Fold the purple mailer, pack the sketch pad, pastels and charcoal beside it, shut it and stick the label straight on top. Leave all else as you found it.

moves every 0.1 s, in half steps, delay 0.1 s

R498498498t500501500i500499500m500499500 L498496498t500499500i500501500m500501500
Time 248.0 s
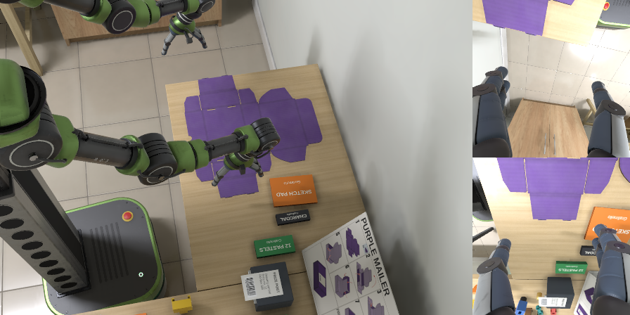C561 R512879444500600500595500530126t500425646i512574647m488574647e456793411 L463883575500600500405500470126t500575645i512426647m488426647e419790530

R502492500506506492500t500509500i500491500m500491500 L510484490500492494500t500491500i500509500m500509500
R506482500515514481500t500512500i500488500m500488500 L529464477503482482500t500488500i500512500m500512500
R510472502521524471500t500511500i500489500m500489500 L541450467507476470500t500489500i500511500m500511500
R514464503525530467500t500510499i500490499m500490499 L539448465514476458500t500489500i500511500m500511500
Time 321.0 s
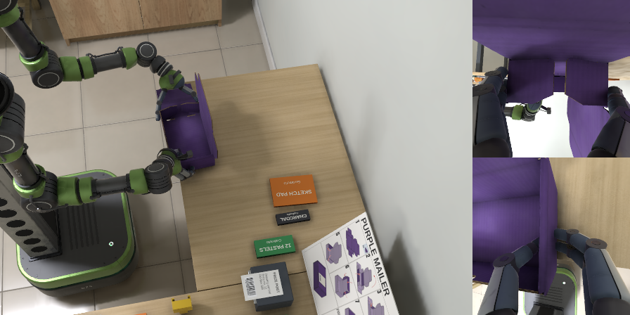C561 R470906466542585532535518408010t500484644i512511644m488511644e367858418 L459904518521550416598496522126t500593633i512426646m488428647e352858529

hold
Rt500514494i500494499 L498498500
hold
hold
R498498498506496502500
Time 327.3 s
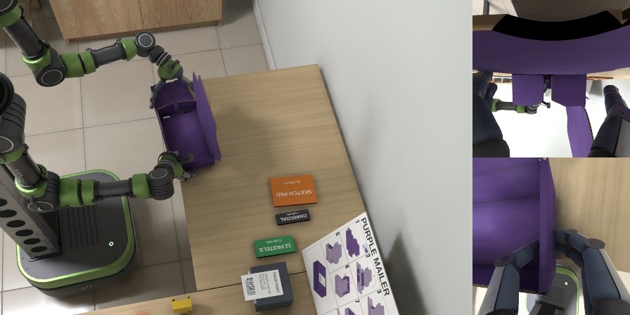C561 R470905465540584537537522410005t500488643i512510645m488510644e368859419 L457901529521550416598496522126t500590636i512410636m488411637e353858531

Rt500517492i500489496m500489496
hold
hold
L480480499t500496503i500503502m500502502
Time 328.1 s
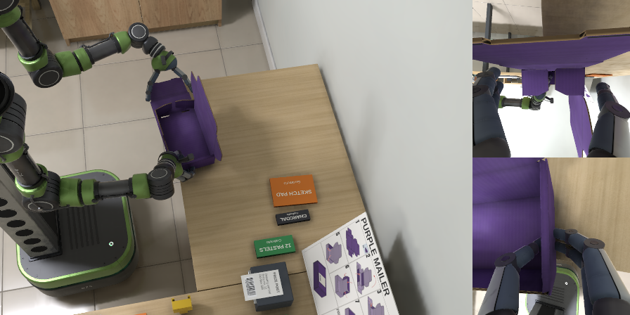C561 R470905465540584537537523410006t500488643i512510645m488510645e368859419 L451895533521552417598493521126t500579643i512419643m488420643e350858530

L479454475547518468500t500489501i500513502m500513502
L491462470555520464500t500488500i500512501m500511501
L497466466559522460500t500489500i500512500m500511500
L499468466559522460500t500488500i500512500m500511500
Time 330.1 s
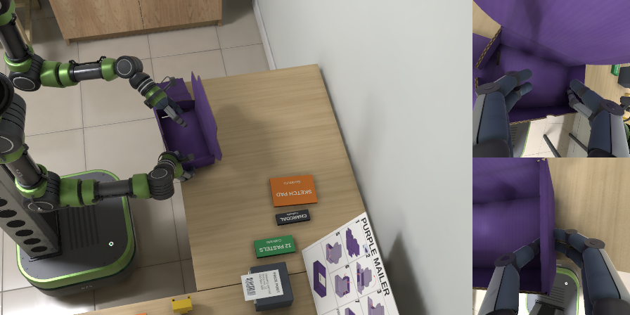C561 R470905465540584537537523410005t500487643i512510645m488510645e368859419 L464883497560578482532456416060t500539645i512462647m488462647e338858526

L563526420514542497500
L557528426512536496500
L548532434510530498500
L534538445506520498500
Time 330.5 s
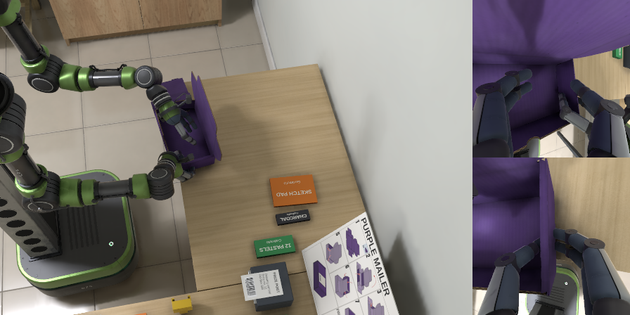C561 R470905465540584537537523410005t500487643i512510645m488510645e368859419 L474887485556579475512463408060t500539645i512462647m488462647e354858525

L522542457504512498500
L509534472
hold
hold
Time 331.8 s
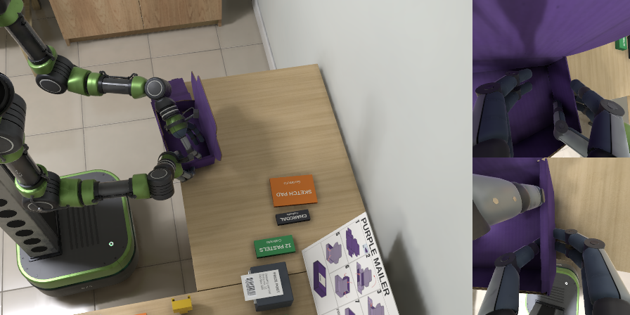C561 R470905465540584537537523410005t500487643i512510645m488510645e368859419 L478894478555579473505465407060t500539645i512462647m488462647e361857523

R496500504488508496500t500520490i500485493m500484493
R496500504486508495500t500522488i500482491m500482491
R498500504486508495500t500523487m500481491
R500498504486508493500t500522489m500482492
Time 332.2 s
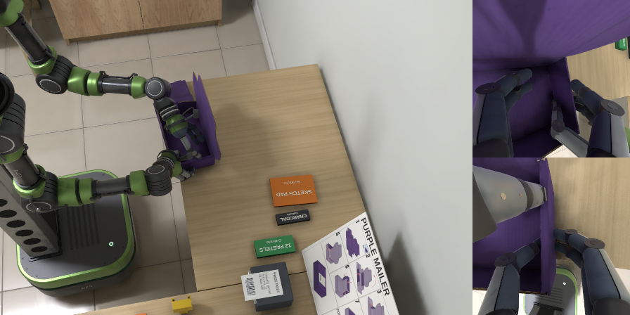C561 R470906465543585531534517408005t500488643i512510645m488510645e366858418 L478894478555579473505465407060t500539645i512462647m488462647e361857523

Rt500522488
Rt500523487i500482491m500481491
Rt500518491i500486493m500485493
Ri500486494m500485494
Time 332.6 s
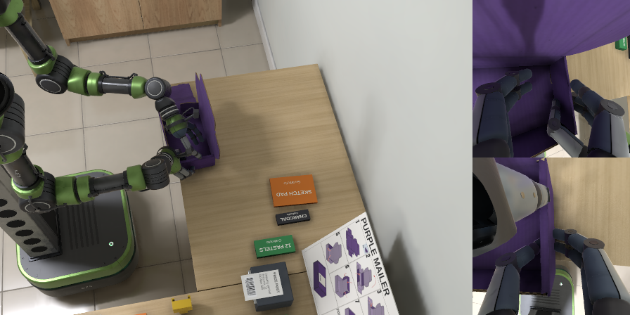C561 R470906465546585524531510406003t500489643i512509644m488509644e365858418 L478894478555579473505465407060t500539645i512462647m488462647e361857523

Rt500515493i500488495m500488495
Rt500518492i500486494m500485494
Rt500517492i500487494m500486494 L498506502
Rt500520490i500485493m500484493 L498516506500498500500
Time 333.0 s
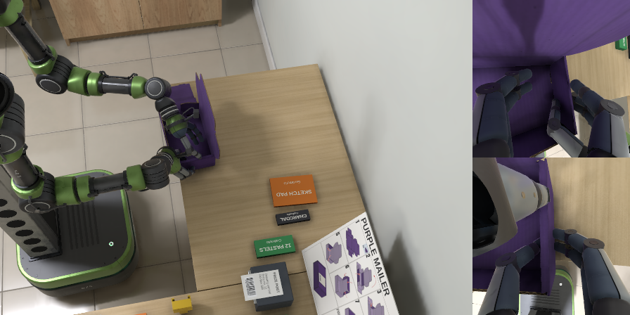C561 R470906465546585524531510406004t500488643i512509645m488509644e365858418 L478894478555579473505465407060t500539645i512462647m488462647e361857523

Rt500517492i500487494m500486494 L498526508
Rt500519490i500485493m500484493 L498532508
Rt500522488i500482491m500482491 L496534508
R498498500t500523487m500481491 L496540508
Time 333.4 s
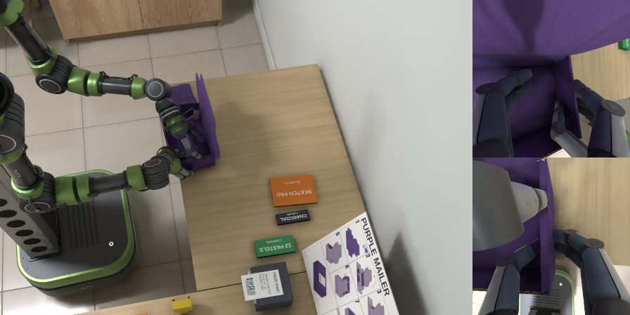C561 R470906465546585524531510406004t500488643i512509645m488509645e365858418 L479897479556579473506464407062t500541645i512462647m488462647e361857523

Rt500524487i500481490m500480490 L496548510t500496501
Ri500480490 L496554510t500493501
L496556510t500489501
Lt500484501
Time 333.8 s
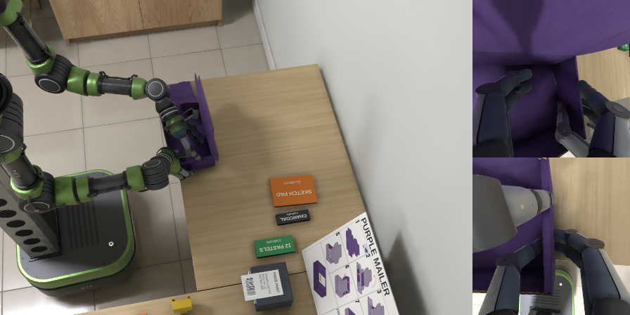C561 R470906465546585524531510406003t500489643i512510645m488509645e365858418 L478899480557577471505462408070t500549645i512462647m488462647e361857524

Lt500479501
R500492502t500521488i500476488 Lt500472501
Lt500481502i500508499m500508499
Lt500470499i500518497m500518497
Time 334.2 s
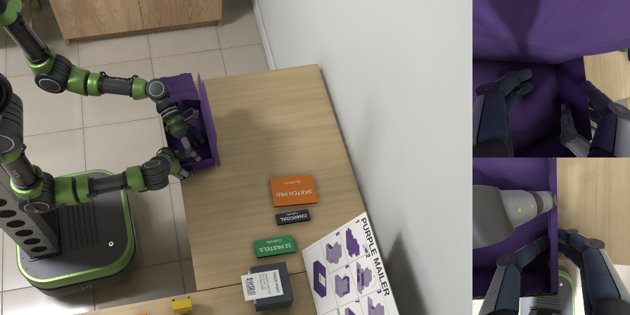C561 R470906465546585524531510405003t500490643i512511646m488509645e365858418 L478900480557576469505459409077t500556644i512462647m488463646e361857524

R500492502498500500500t500519490i500480490m500482491 Lt500458495i500526494m500526494
R500492504492504498500t500514493i500484492m500486493
R502494506484506497500t500511495i500486494m500489495 L494538504t500460495i500510497m500510497
R502496504482508495500t500508497i500489495m500491496 Lt500484502i500477505m500477505
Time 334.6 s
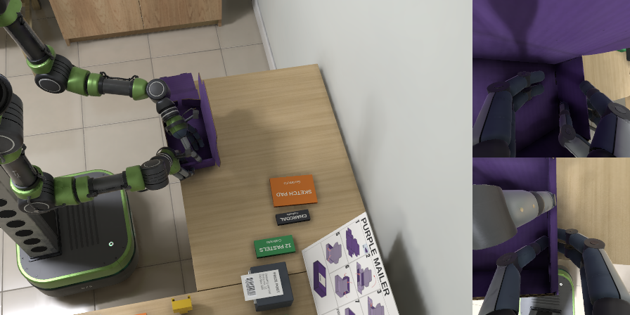C561 R470906465547585523530509405003t500490643i512511646m488509645e365858418 L478900480557575468504458409051t500553644i512485642m488485642e361857524

R504496504486506497500t500506498i500490496m500492497 Lt500483502
Rt500505499m500493497 Lt500480502m500478504
Rt500504499 Lt500473502
Rt500503499 Lt500469501m500494500
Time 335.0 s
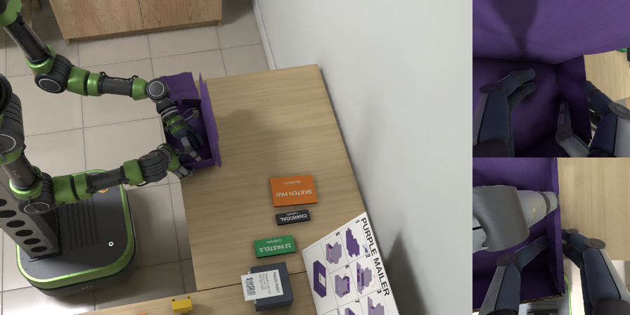C561 R470906465549586514527501404005t500489643i512512646m488510646e365858417 L478901480557576468505458409073t500557644i512465647m488468646e361857524

Rm500493497 Lt500465500m500493500
R502502500500500500500 L502502502500500500500t500463499
Ri500490496 Lt500461498m500495501
Lt500461496m500499500
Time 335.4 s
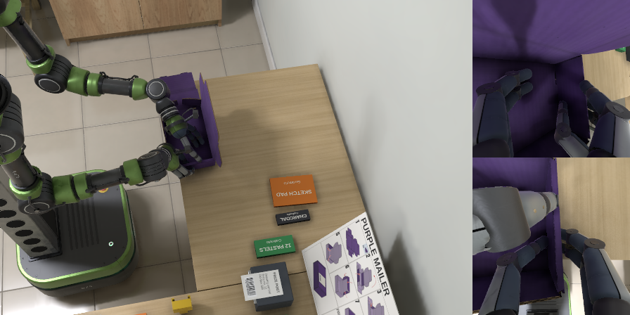C561 R470906465549586514527501404005t500488644i512512646m488509646e365858417 L478900480558575467504457410073t500552646i512462647m488462646e361857524

R500502500t500508497 Lm500501500
Ri500496499 Lt500474495
R498504500494502500500t500509497m500495498 L502534504516498507500t500475495
R500508502482508499500 L502562508528496511500m500501500
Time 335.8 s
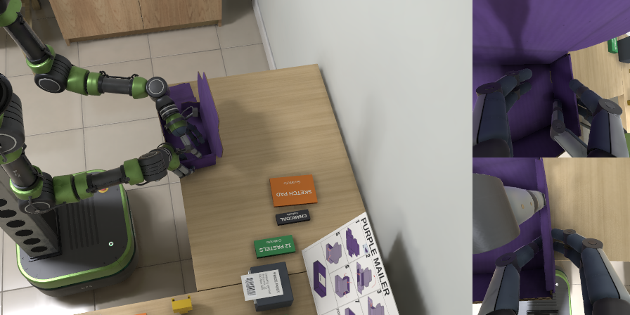C561 R470906466549586514527501404005t500486645i512508645m488508645e365858417 L478898479558573465503455411059t500537646i512462647m488461647e360857524

R502510504476510497500 L500580510534496513500t500477495
Rt500508497i500496498 L500582510
hold
R508504498504498502500 L508506498500500502500
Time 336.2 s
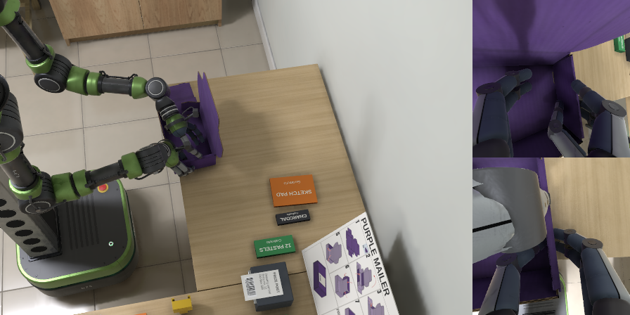C561 R470906466551586504523491403005t500487645i512509646m488509646e366858417 L479898480558576470504460408063t500542645i512462647m488461647e362856524

R506504498
Lt500470497
hold
Lt500480496
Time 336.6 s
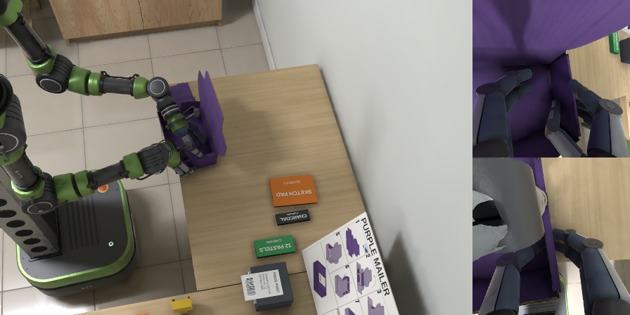C561 R471906466551586506523493403005t500486645i512508645m488509646e366859417 L480898479558574466504456410055t500534645i512462647m488461647e361857524

L498510508512498502500t500482496
L500504508516494505500t500484497
L500502510518492507500t500485497
Rt500507498i500497499 L500510510520490509500t500486497
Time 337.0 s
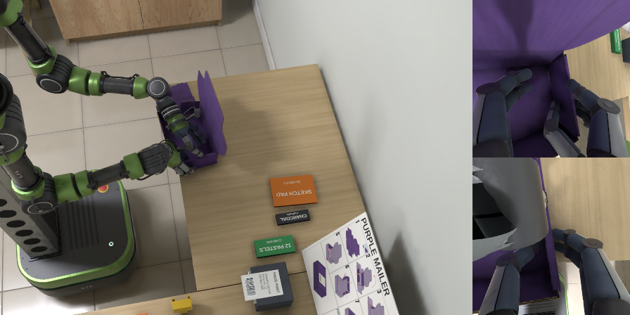C561 R471906466551586506524493403005t500486645i512508645m488509646e366859417 L480897479558576469504459409054t500532645i512462647m488461647e362857524

L500520512518492507500t500487497
Rt500508497 L498530512t500489498
L497542514t500489498
R498504498500500502500 L497550514t500488498
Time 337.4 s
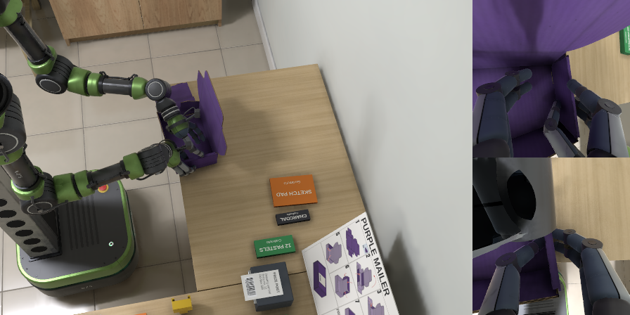C561 R471906466551586506524493403005t500486645i512508645m488508646e366858417 L480896480557579476508466406056t500535645i512462647m488461647e362857523

L497558514t500488499
Rt500509497 L498566512t500486499
L496568510
Ri500496498m500494497 L496566508
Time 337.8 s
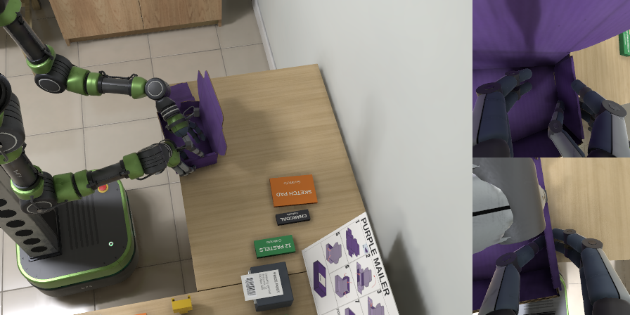C561 R471906466551586506524493403005t500486645i512508645m488509646e366858417 L480898482558577475508463407063t500542645i512462647m488461647e361857524

Lt500479500
Lt500475499
L496558502518498511500t500472499
Ri500493498m500492497 Lt500469498
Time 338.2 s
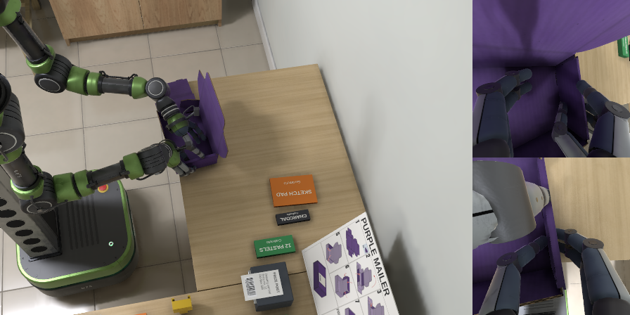C561 R471906466551586506524493403005t500487645i512510646m488510646e366858417 L480899482559576473508461408071t500550645i512462647m488461647e361857524

L494554502t500466498
Lt500464497
hold
Lt500464496
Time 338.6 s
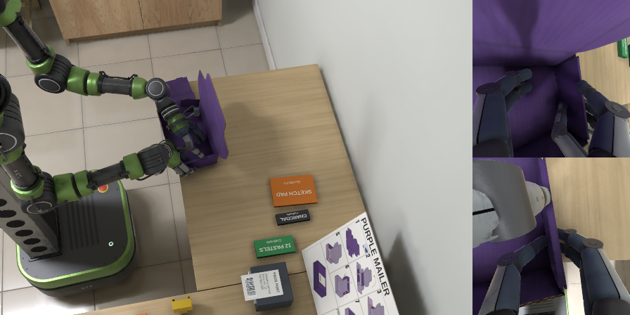C561 R471906466551586506523493403005t500487645i512510646m488509646e366858417 L480899482559576472509460409071t500550645i512462647m488461647e361857524

Lt500464496
Lt500463495
hold
Lt500464495
